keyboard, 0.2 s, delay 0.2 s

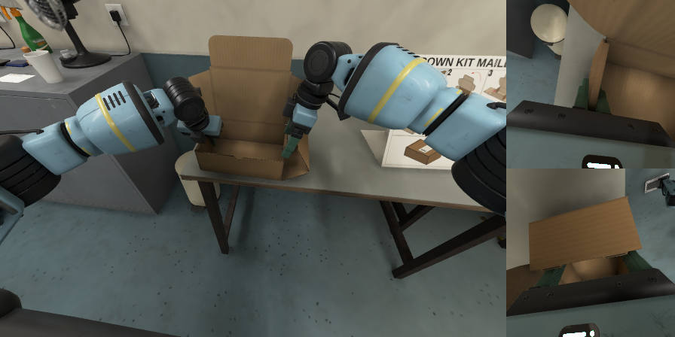R 96 326 413, -24 97 4, -18 0 -98, 94. L -137 382 483, 7 90 44, 99 0 -16, 9. Base. Head 8 47. Camera 1215, 0 73 69, 100 0 0

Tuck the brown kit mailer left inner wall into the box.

R> a1 r30 s7 L> f1 w1 x9
